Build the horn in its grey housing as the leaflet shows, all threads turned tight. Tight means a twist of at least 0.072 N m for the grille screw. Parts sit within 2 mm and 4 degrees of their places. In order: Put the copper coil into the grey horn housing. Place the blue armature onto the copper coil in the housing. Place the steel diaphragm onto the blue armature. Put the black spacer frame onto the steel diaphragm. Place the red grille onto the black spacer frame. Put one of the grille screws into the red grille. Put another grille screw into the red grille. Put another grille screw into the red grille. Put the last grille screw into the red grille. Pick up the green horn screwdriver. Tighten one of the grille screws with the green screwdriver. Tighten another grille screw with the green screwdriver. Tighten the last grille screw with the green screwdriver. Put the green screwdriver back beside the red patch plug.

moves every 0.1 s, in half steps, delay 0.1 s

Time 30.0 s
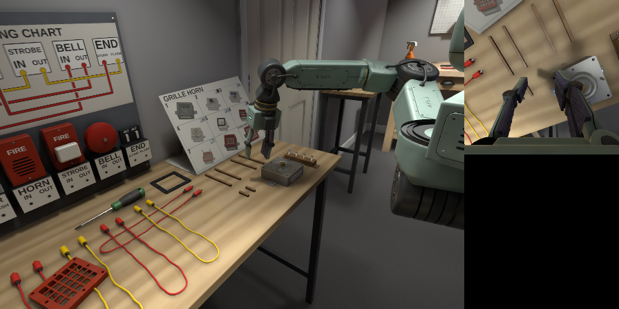C526 R508586433478597514596519519063e613535424

R384504484498560533540
R382504485496558534540
R384504486494556535540e421522523
R384504484493556535500e417536525
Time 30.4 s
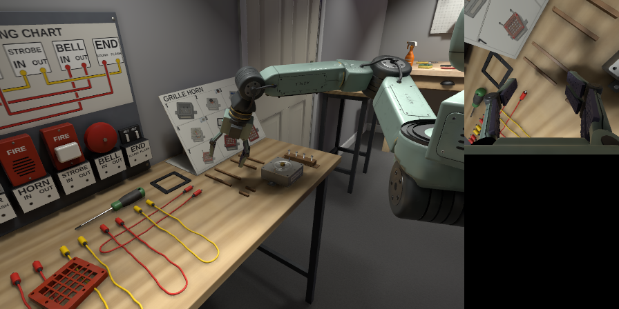C526 R488587431466591522591538484094e598535427

R382506485490556539500e417530518
R384508490488556539500e416520510
R392514494486550536500
R413522503484536515500
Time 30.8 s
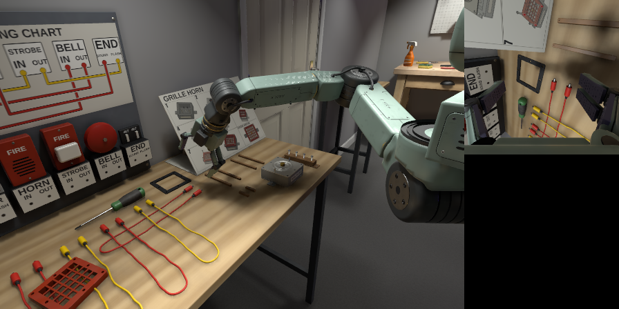C526 R464588428454583530566555449116e580540430

R433528510481520490500
R447534517475510471500
R454538519472504462500
R457544522472500457500
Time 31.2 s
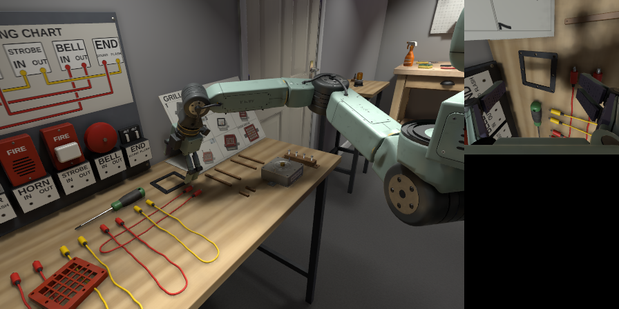C526 R451596432474595517568531433116e560543428

R460544523472500457500
R466540522475500460500
R473532517481500469500
R485518510491500482500
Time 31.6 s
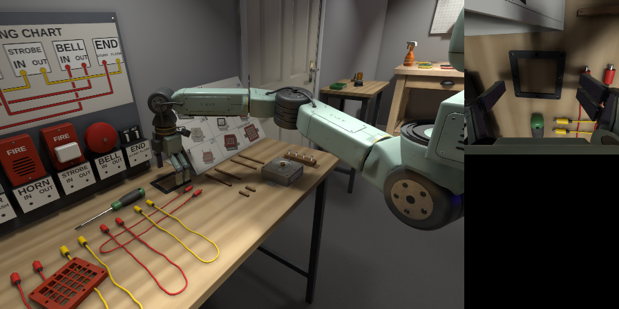C526 R444603435499600500572500431116e535549417

hold
hold
hold
R499500503
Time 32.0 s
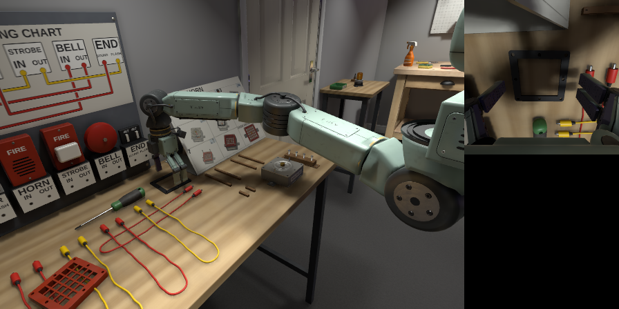C526 R444604435500600500572500431116e532550416

R499500503500500500500
hold
hold
R499510503
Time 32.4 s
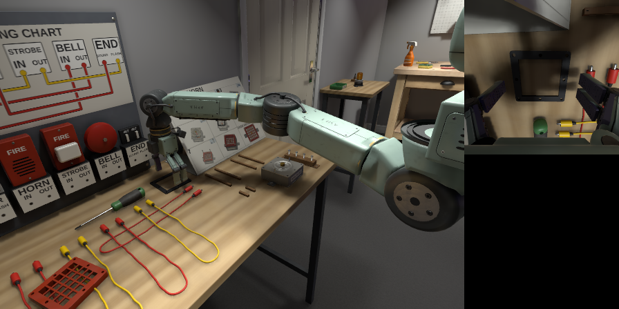C526 R444604436500600500572500431116e532550415

R498520505
R498528505
R498526501
R500516500
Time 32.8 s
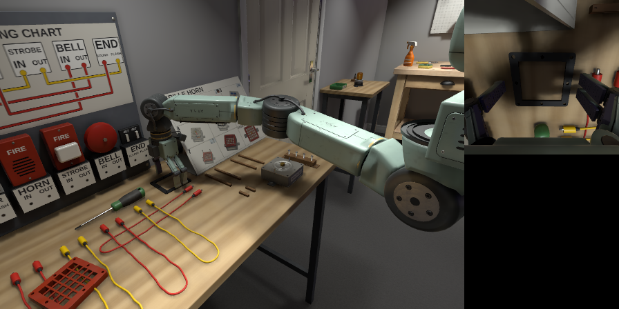C526 R444608436500600500572500431116e531553416

R500506500
hold
R500500500500502500460
R500500500500502500460
R500500500500500500460
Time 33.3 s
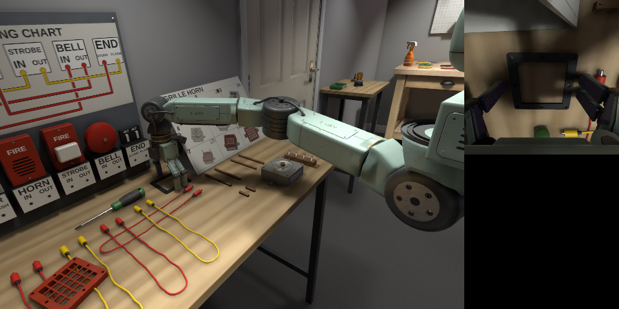C526 R444609436500600500572500430115e531553416

R500500500500500500460
R500500500500500500460
R500500500500500500490
R500500500500500500490
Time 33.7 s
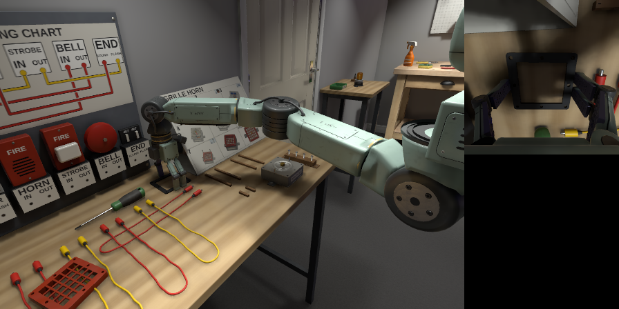C526 R444609436500600500572500430103e531553416

R500500500500500500490
hold
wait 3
R506484493
R517468484
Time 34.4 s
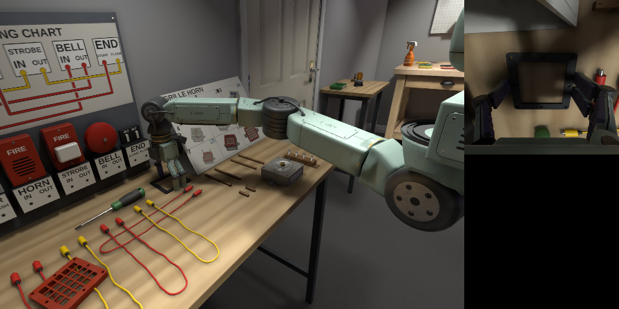C526 R444608436500600500572500430102e532552416

R540454467e549462526
R561452452498498501500
R578454454498492501500
R587462463497482499500
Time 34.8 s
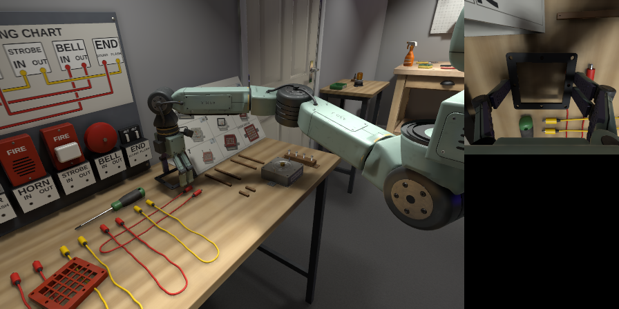C526 R455599428499600501573501432102e546545422

R592472478499466496500
R594484493499454496500
R596490503497450499500
R600492507497448499500
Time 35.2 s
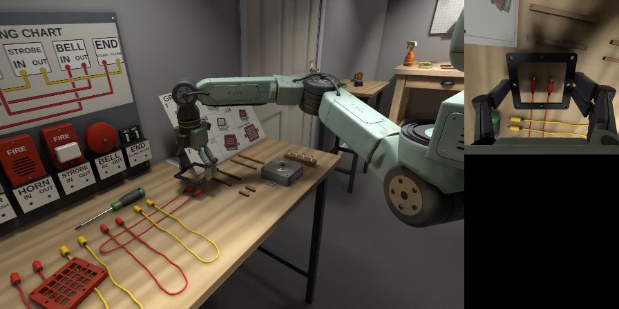C526 R474595425499600501589501455102e565541428

R596492509499448498500
R596492509499448498500
R598494508499448498500
R598494508499448498500
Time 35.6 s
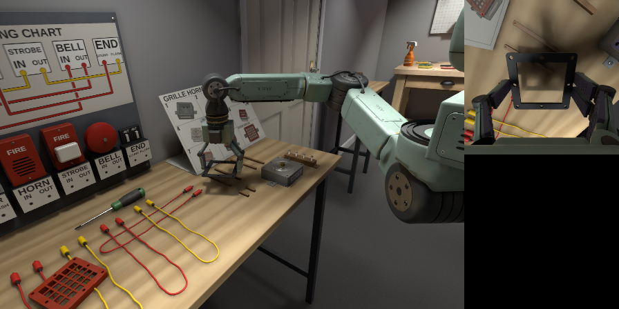C526 R496593427500600501600500494102e584542431

R596494509499448498500
R596492509499448498500e593522495
R596492509497448499500
R596492509497448499500e593504480
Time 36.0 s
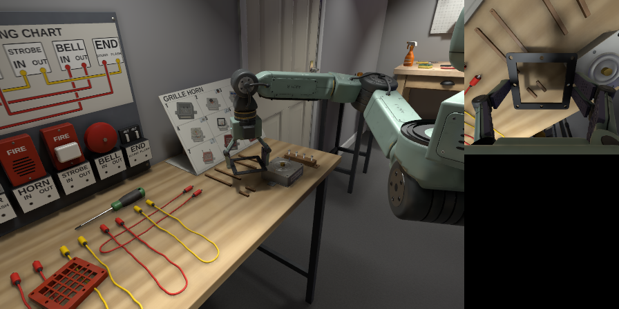C526 R514592428500600500596500526102e603546430

R594494510499448498500e591484470
R594494508500450500500
R594494508500450500500e588500462
R592494509499452498500e584490456
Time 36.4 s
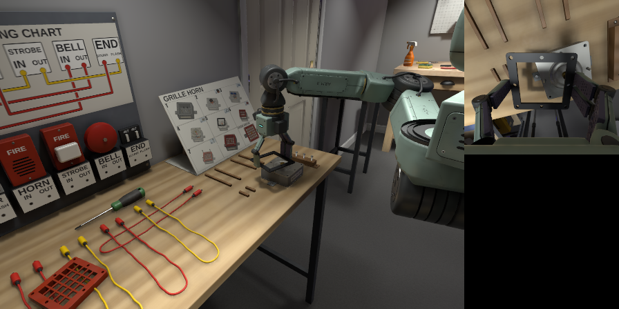C526 R533591430499600500581501559102e622545423

R574494507499460498500e565494463
R553494504499470498500e546506475
R527498502e522506489
hold
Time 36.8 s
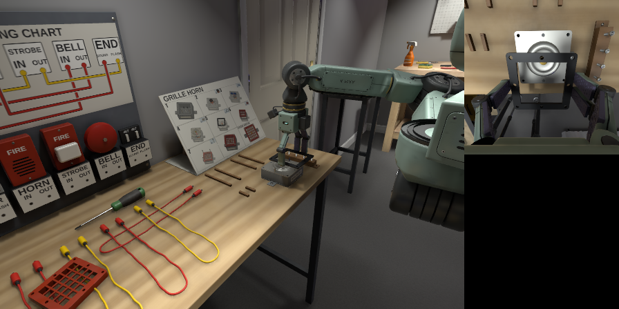C526 R545590431500600500566500575102e633545417

R502500499500500500500
hold
R500500500
hold
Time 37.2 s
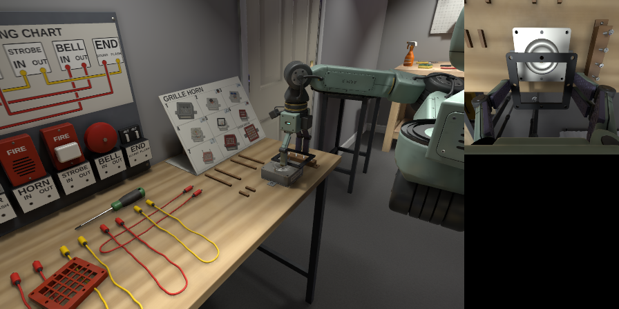C526 R545590431500600500566500575102e633545417

R496500501
R490504508
R481508518
R472512526
R466516529
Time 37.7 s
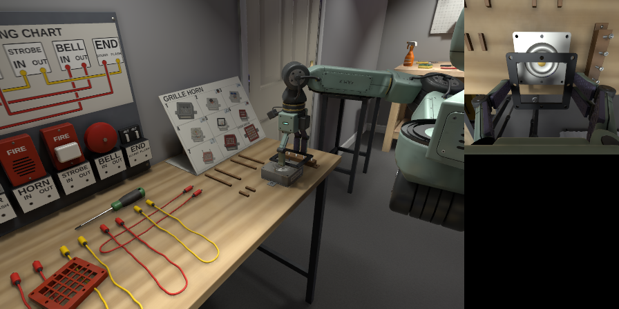C526 R542591433500600500566500575102e629545419

R476520520
R486522512
R495524504
R498524501
